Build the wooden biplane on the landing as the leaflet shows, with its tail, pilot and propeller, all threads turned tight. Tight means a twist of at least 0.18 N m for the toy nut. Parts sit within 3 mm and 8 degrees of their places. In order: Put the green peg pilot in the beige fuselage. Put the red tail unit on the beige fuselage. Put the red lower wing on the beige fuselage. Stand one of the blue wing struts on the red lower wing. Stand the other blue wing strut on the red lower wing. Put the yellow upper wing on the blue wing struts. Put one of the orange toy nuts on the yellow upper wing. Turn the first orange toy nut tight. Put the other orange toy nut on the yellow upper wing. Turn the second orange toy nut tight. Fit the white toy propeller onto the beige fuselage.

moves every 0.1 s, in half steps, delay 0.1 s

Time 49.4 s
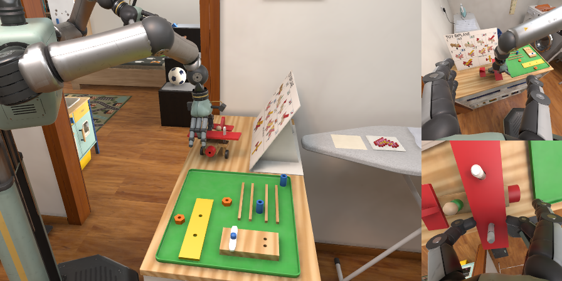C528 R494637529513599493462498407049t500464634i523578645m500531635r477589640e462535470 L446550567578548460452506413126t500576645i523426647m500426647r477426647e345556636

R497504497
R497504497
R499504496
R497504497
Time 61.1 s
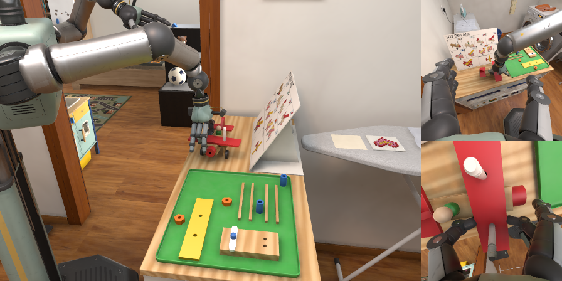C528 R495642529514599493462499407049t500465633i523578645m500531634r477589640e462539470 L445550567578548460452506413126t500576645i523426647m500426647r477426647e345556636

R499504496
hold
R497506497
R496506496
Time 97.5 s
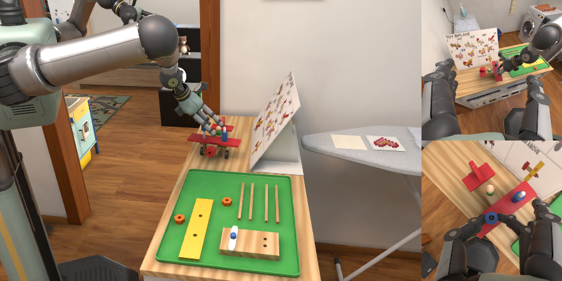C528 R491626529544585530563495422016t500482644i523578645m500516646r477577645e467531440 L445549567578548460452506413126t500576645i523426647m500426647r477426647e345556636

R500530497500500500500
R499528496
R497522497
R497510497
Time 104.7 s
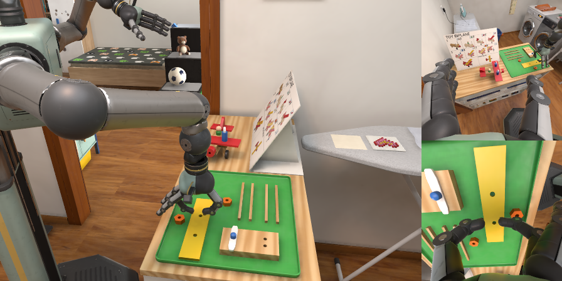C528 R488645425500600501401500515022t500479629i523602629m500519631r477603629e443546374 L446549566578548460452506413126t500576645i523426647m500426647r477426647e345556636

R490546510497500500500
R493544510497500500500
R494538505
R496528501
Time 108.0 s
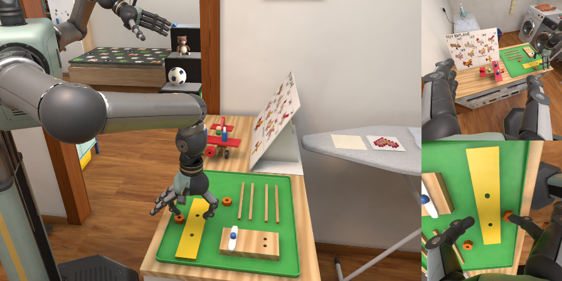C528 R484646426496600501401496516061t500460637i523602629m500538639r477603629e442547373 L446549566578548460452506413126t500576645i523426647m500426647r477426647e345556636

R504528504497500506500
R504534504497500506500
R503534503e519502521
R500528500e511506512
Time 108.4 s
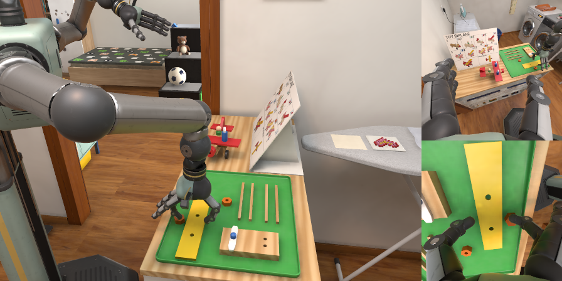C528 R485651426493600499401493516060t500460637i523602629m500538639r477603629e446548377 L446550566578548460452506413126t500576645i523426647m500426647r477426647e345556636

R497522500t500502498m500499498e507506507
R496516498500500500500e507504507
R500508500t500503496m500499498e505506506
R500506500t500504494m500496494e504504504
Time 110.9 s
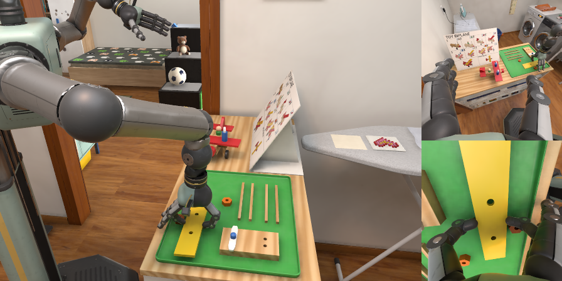C528 R485656426493600499401493516047t500467631i523589640m500531632r477591638e447549378 L446549566578548460452506413126t500576645i523426647m500426647r477426647e345556636

R500458500i500496502m500487495
R500462500
R497476500t500508498i500497502m500485494r500502498
Ri500496502r500502499
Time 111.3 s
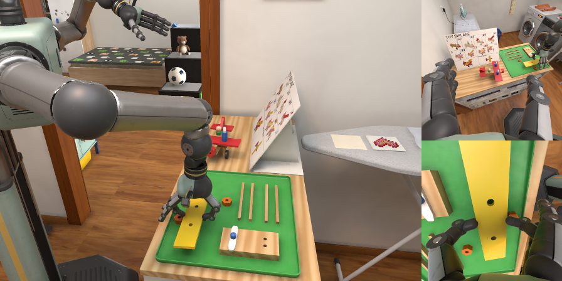C528 R485649426493600499401493516046t500467630i523584642m500531632r477588640e445547377 L446549566578548460452506413126t500576645i523426647m500426647r477426647e345556636

R499498499t500509497i500496502m500484493
hold
R499496501500502500500i500497501r500501499
R498486515500510494500
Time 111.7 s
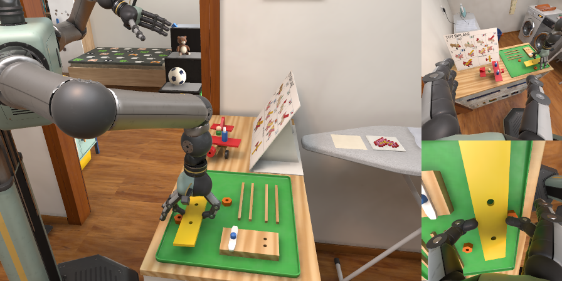C528 R485648426493600499401493516046t500467630i523580644m500531632r477589640e445547377 L446549566578548460452506413126t500576645i523426647m500426647r477426647e345556636

R497474532500518489500
R497460549502530485500
R496450564504538480500
R497446573506544480500
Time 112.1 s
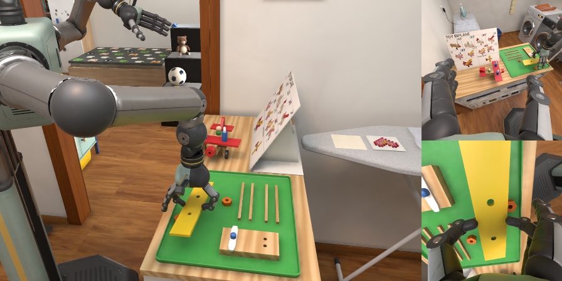C528 R485643433500600500404500529046t500467630i523578645m500531632r477585643e445546377 L446549566578548460452506413126t500576645i523426647m500426647r477426647e345556636

R496450575509544483500e519478523
R496450578513546485500e522478529
R497452579516546488500e524478535
R498454583517546492500
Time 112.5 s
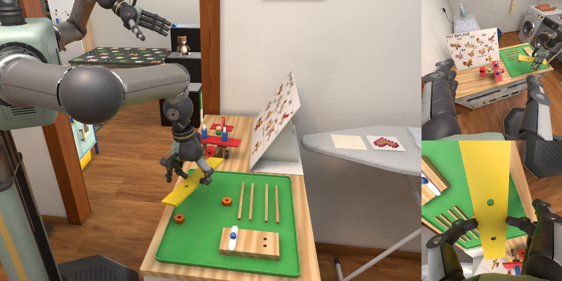C528 R485632449515599504420510560046t500467630i523578645m500531632r477584643e449541381 L446549566578548460452506413126t500576645i523426647m500426647r477426647e345556636

R498456589519546496500
R498460592518546502500e534464564
R499464591518546505500e533460571
R504466592517546509500e533474573
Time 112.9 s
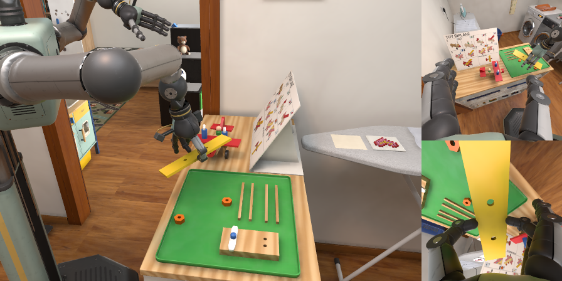C528 R485623469521597510447503585046t500467630i523578645m500531632r477584643e456535392 L446549566578548460452506413126t500576645i523426647m500426647r477426647e345556636

R504472592515546513500e531480578
R503478598514548515500e528470592
R506484598509546516500e525476597
R511494594506544519500e523494599
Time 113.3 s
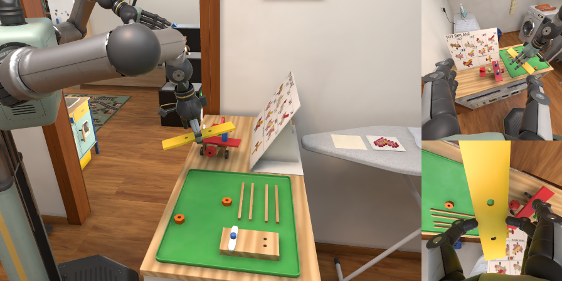C528 R487617490518597513480490598046t500467630i523578645m500531632r477584643e462529410 L446549566578548460452506413126t500576645i523426647m500426647r477426647e345556636

R514504588505542517500
R514514577504540516500
R515522560501534513500
R514524539500524508500
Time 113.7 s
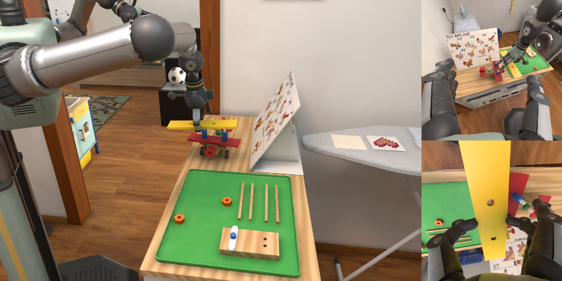C528 R490618510510599512514487598046t500467630i523578645m500531632r477584643e467529431 L446550567578548460452506413126t500576645i523426647m500426647r477426647e345556636

R510522523500518506500
R505512509
hold
R499498496501500499500
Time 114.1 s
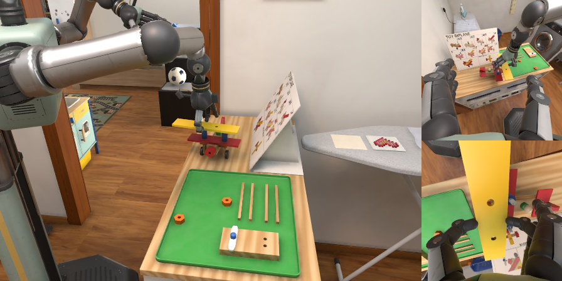C528 R493622517507599510529489595046t500467630i523578645m500531632r477584643e468533440 L446550567578548460452506413126t500576645i523426647m500426647r477426647e345556636

hold
R500498500t500508498i500499500m500483492
R511500515
R520502528
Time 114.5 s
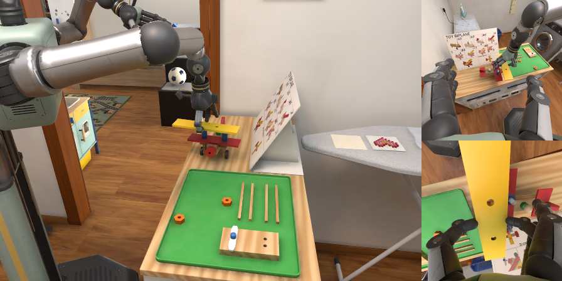C528 R493622517507599510529488595046t500467630i523578645m500531632r477584643e468533440 L446549566578548460452506413126t500576645i523426647m500426647r477426647e345556636

R526502536500502497500
R527504538
R519508526
R509512513
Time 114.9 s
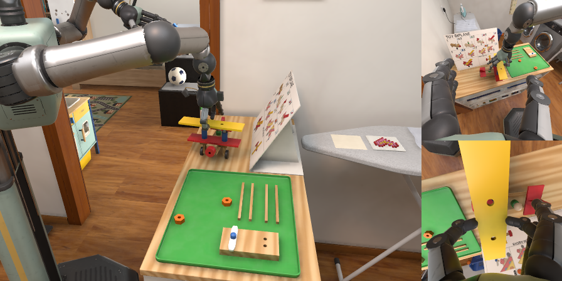C528 R498623524508599510529488595046t500467630i523577645m500531632r477584643e467535449 L446550567578548460452506413126t500576645i523426647m500426647r477426647e345556636

R503508503
hold
hold
hold
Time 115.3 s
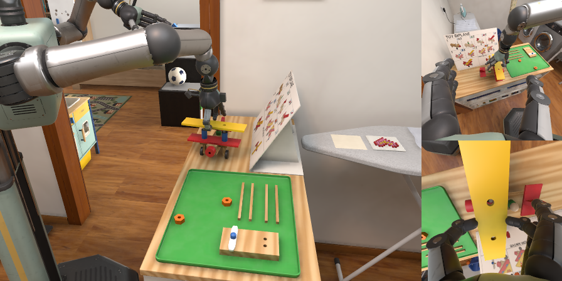C528 R500625526508599510529488595046t500467630i523577645m500531632r477584643e467536452 L446550566578548460452506413126t500576645i523426647m500426647r477426647e345556636

hold
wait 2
R499496496
hold
hold
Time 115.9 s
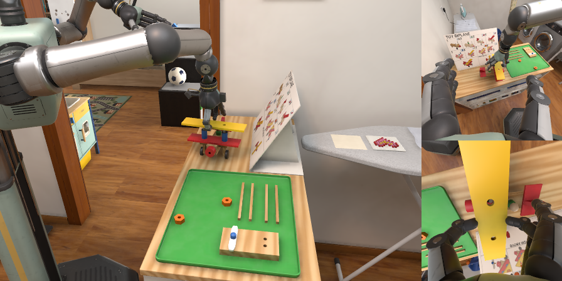C528 R500625526509599510529488595046t500467630i523577645m500531632r477584643e467536452 L446550567578548460452506413126t500576645i523426647m500426647r477426647e345556636

hold
hold
R499498499497500500500
R499502499
R497506497
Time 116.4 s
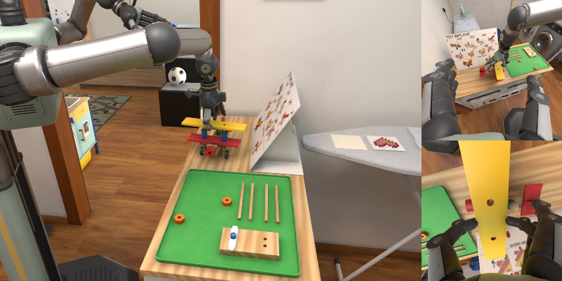C528 R500625527509599509529489595046t500467630i523577645m500531632r477584643e467536453 L446549566578548460452506413126t500576645i523426647m500426647r477426647e345556636

R499508496
R499508496
R499512496
R499512496
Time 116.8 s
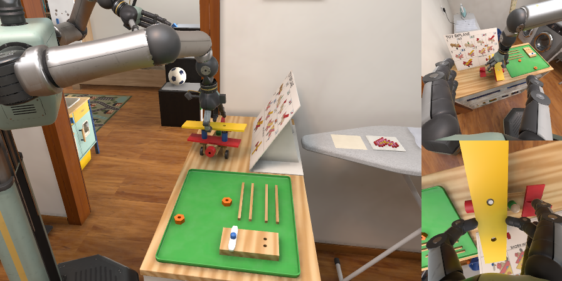C528 R500627527509599509529489595046t500467630i523577645m500531632r477584643e467537453 L446550567578548460452506413126t500576645i523426647m500426647r477426647e345556636

R497510497
R497510497
R499510496
R497498497
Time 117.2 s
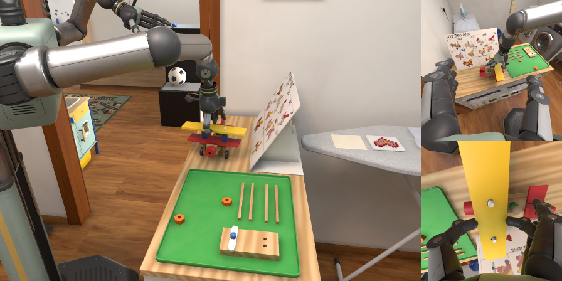C528 R500629527509599509529489595046t500467630i523577645m500531632r477584643e467538453 L446549567578548460452506413126t500576645i523426647m500426647r477426647e345556636

hold
R500498497
hold
hold
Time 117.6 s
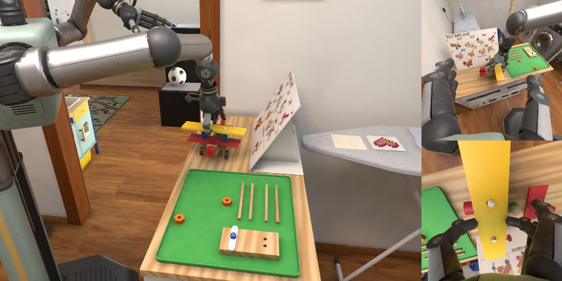C528 R500629527508599509529489595046t500467630i523577645m500531631r477584643e467539453 L446550567578548460452506413126t500576645i523426647m500426647r477426647e345556636

hold
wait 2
R497500497
R497502497
R497504497
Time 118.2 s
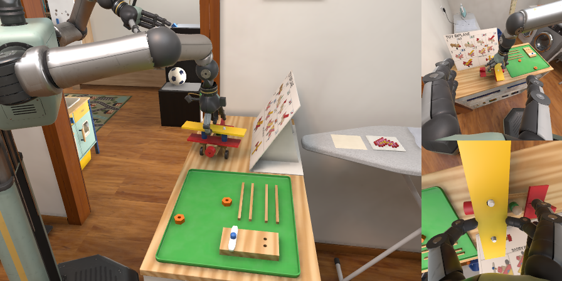C528 R500630527509599509529489595046t500467630i523577645m500531631r477584643e467539453 L446549567578548460452506413126t500576645i523426647m500426647r477426647e345556636

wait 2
R499502496
R497502497
R499500499
R499498496
hold
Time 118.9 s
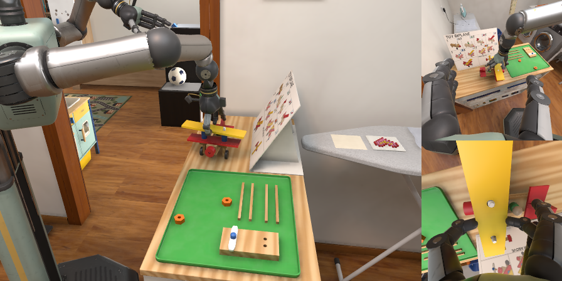C528 R500630527509599509529489595046t500467630i523577645m500531631r477584643e467539453 L445549567578548460452506413126t500576645i523426647m500426647r477426647e345556636

R496494496
R496494498
R499498499
R499502499
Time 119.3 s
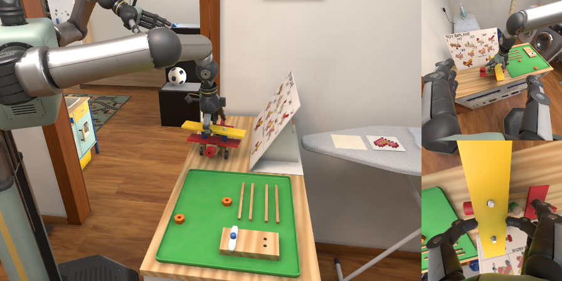C528 R500630526509599509529489595046t500467630i523577645m500531631r477584643e467539453 L446550567578548460452506413126t500576645i523426647m500426647r477426647e345556636

R497502497
R497502497
R497504497
R499504499
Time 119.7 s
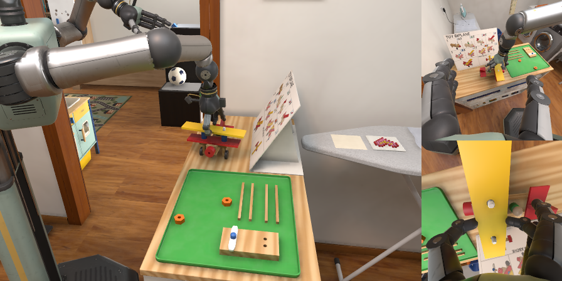C528 R500631527509599509529489595046t500467630i523577645m500531631r477584643e467539453 L446550567578548460452506413126t500576645i523426647m500426647r477426647e345556636

R499504499
hold
R499506496
hold
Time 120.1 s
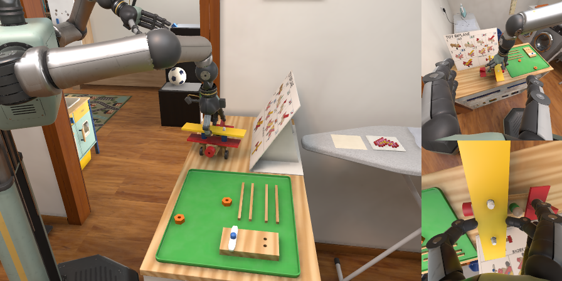C528 R500631527509599509529489595046t500467630i523577645m500531631r477584643e467540453 L445549566578548460452506413126t500576645i523426647m500426647r477426647e345556636

R497504497499500499500
R497502497500500497500
hold
R499500496
hold
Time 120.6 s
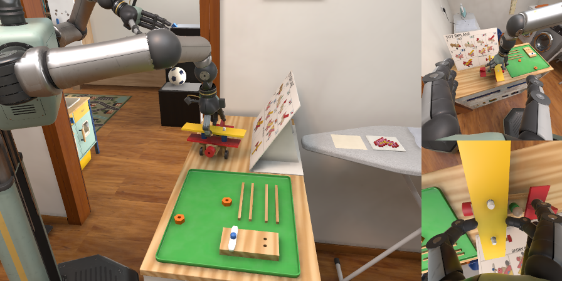C528 R500631527510599509529488595046t500467630i523577645m500531631r477585643e467540453 L446550567578548460452506413126t500576645i523426647m500426647r477426647e345556636

hold
R496496496
hold
R497498500
R499496501
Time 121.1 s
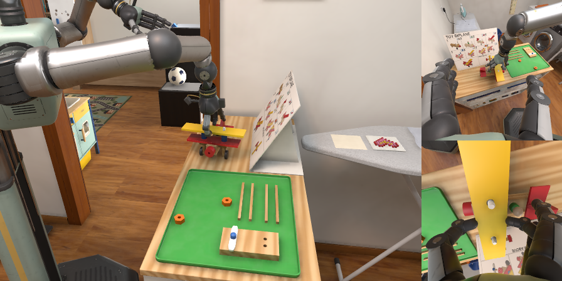C528 R500631526510599509529488595046t500467630i523577645m500531631r477585643e467539453 L446550567578548460452506413126t500576645i523426647m500426647r477426647e345556636

hold
hold
R499500499
R499502499
R499504499
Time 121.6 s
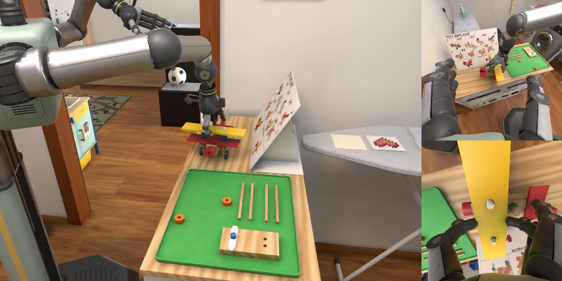C528 R500631527510599509529488595046t500467630i523577645m500531631r477585643e467540453 L446549567578548460452506413126t500576645i523426647m500426647r477426647e345556636

hold
R497504497
R499502499
R501500499
R500500497
R500498497
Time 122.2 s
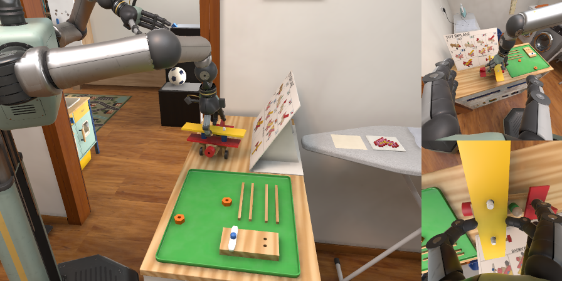C528 R500631527510599509529488595046t500467630i523577645m500531631r477585643e467540453 L445550566578548460452506413126t500576645i523426647m500426647r477426647e345556636

R502496496
R500498494
R499500496
R499502496
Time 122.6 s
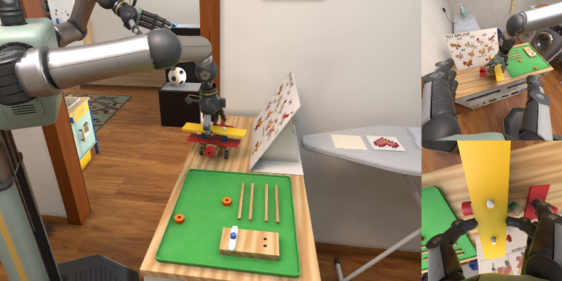C528 R500631527510599509529488595046t500467630i523577645m500531631r477585643e467540453 L446550567578548460452506413126t500576645i523426647m500426647r477426647e345556636

R497504497
R499504496
hold
R496502493
R495500491
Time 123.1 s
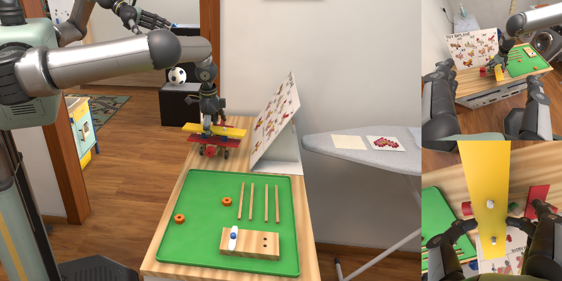C528 R500631527510599510529488595046t500467630i523577645m500531631r477585643e467540453 L445549567578548460452506413126t500576645i523426647m500426647r477426647e345556636

R497500491
R495498494
hold
R496496498
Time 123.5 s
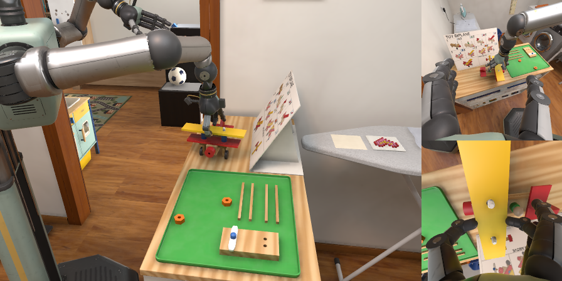C528 R500631526510599509529488595046t500467630i523577645m500531631r477585643e468540452 L446550567578548460452506413126t500576645i523426647m500426647r477426647e345556636

R494494500
R494496503
R496500501
R497502500
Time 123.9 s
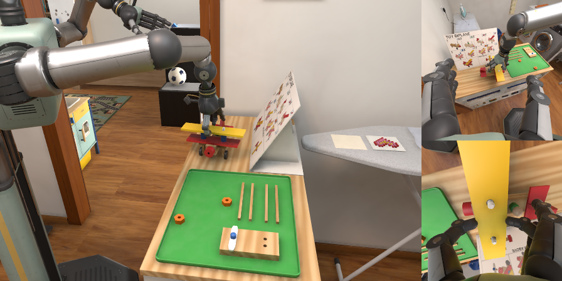C528 R499631526510599509529488595046t500467630i523577645m500531631r477585643e468540452 L446549567578548460452506413126t500576645i523426647m500426647r477426647e345556636

R497504497
R497504497
hold
R500502497
R499500499
hold
R500498500
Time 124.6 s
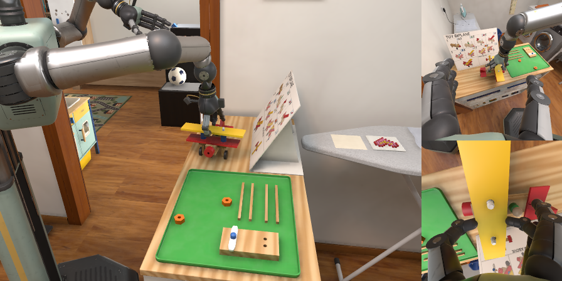C528 R499631527510599509529488595046t500467630i523577645m500531631r477585643e467540453 L445550567578548460452506413126t500576645i523426647m500426647r477426647e345556636

R501496501
R500498503
R500496500
R501494499
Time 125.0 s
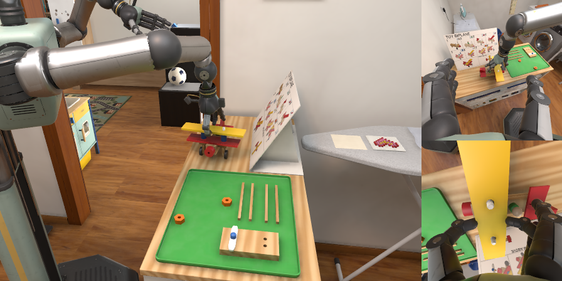C528 R500631527510599509529488595046t500467630i523577645m500531631r477585643e467540453 L446550567578548460452506413126t500576645i523426647m500426647r477426647e345556636

R501496499
R500500497
R499504499
R499504499
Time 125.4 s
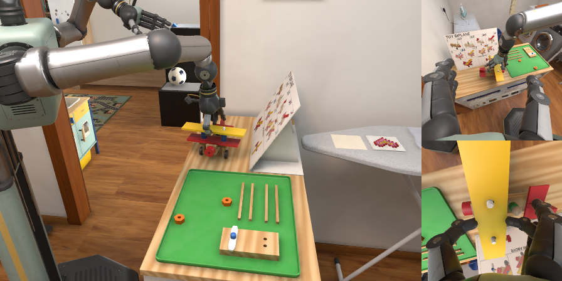C528 R500631527510599509529488595046t500467630i523577645m500531631r477585643e467540454 L445549567578548460452506413126t500576645i523426647m500426647r477426647e345556636

R497504497
R499504499
hold
R499504496
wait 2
R499502496
R499500496
R499500493
R500498492
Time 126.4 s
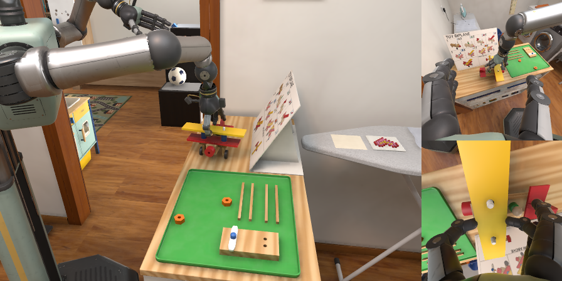C528 R500631527510599509529488595046t500467630i523577645m500531631r477585642e467540453 L445550567578548460452506413126t500576645i523426647m500426647r477426647e345556636

R502496493
R502498493
R502500493
R500502494
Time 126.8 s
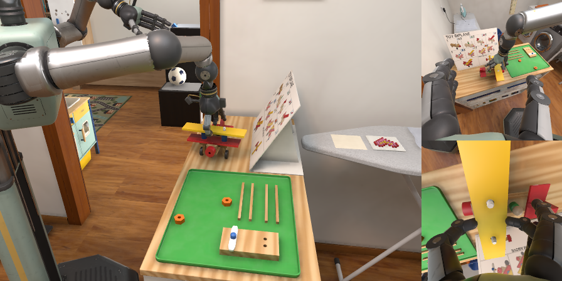C528 R500631527510599509529488595046t500467630i523577645m500531631r477585642e467540453 L446550567578548460452506413126t500576645i523426647m500426647r477426647e345556636

R499502496
hold
R499504496
hold
R497506497
R497504497
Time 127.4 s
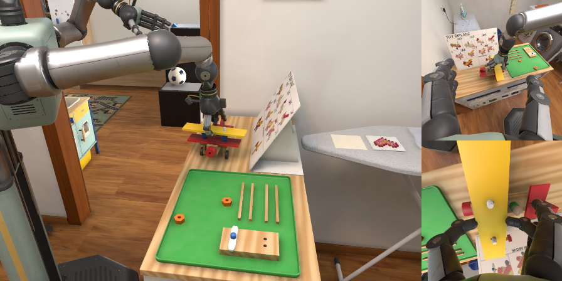C528 R500631527510599510529488595046t500467630i523577645m500531631r477585642e468540453 L445549567578548460452506413126t500576645i523426647m500426647r477426647e345556636

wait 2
R497500497
R496498496
hold
R495498494
R495496494
